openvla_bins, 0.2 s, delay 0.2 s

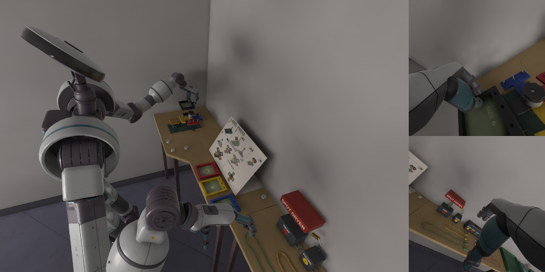R 71 307 636, 31 83 47, 93 -36 2, 119, tips 21 -14 152, 30 130 154, 6 130 155. L -102 -282 1771, -4 80 59, -94 17 -29, 6, tips 21 -45 153, 33 -71 155, 10 -72 154. Base. Camera 1019, 3 -78 -62

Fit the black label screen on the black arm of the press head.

128 128 128 128 128 128 255 128 128 128 128 128 128 128 128 128 128 130 129 128 128 128 0 128 128 128 128 128 128 128 128 128 128 128 128
